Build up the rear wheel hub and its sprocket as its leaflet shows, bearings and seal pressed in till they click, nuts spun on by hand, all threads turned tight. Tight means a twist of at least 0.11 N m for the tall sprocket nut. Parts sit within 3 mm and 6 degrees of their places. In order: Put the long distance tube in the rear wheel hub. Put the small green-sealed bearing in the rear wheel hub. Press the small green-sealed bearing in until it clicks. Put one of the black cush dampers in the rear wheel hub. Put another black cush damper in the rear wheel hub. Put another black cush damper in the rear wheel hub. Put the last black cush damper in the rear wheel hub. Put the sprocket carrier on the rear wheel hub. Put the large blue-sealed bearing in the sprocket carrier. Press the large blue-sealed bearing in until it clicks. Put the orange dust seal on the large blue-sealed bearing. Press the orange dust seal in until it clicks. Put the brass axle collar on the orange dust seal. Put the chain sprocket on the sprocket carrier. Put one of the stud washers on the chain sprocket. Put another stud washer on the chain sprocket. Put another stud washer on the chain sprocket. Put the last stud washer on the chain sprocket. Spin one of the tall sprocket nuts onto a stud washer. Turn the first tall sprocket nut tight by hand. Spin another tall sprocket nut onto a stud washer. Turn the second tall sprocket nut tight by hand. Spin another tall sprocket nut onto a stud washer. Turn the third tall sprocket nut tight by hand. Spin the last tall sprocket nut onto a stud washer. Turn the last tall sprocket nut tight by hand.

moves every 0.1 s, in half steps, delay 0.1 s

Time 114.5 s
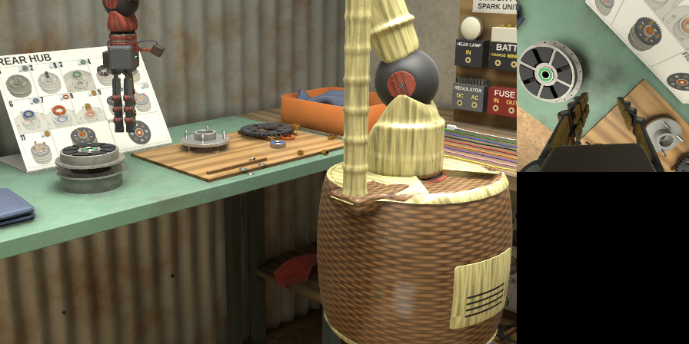C516 R420589673499600500514501599068e510473636

R590496595501550498500
R590496595501550498500
R590496595501548498500
R588502594501546498500
R584514590501542498500
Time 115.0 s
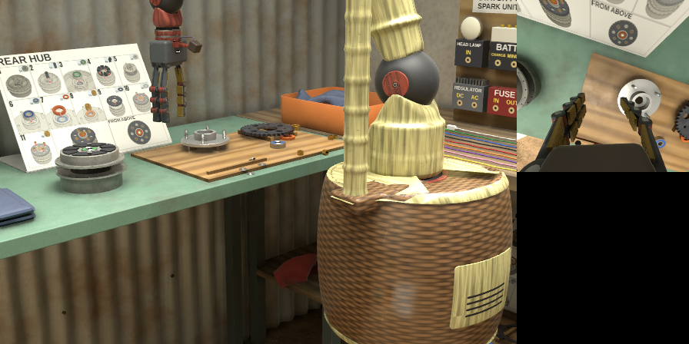C516 R443589698499600500555501584072e521470645

R576530581501536498500
R555548556501526498500
R531554531501516498500
R512536510
R504512501
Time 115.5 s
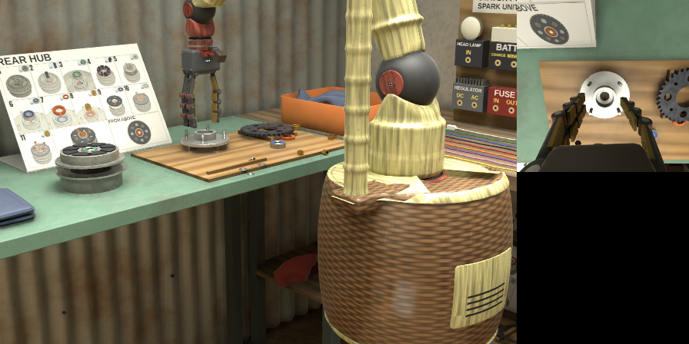C516 R457599713500600499574501567072e522474653

hold
hold
R504506498500504500500
R504516498500506500500
R504520498
